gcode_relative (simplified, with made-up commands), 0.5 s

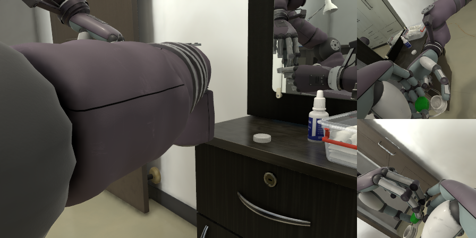R 540 -199 707, -20 98 0, 98 20 0, 36, tips 15 5 140, 15 78 141, 7 35 76, -9 32 67, -22 32 60. L 554 -194 715, -2 -3 -100, -35 94 -2, 23, tips 15 -23 139, 24 -60 140, 6 -61 140, -9 -37 57, -23 -35 52. Camera 92 -680 789, 81 54 -21, 55 -84 -4

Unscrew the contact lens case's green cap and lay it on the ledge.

T1 G91 G1 X0.0 Y0.0 Z0.0 A0.0 B0.0 C0.0 S30.9
T1 M100 (thumb) 0.1 5.0 0.0
T1 M100 (index) 0.9 0.1 0.0
T1 M100 (middle) 0.0 -0.1 1.4
T1 M100 (ring) 0.0 -0.1 1.1
T1 M100 (little) 0.2 0.0 0.9
T2 G91 G1 X0.0 Y0.0 Z0.0 A0.0 B0.0 C0.0 S7.8
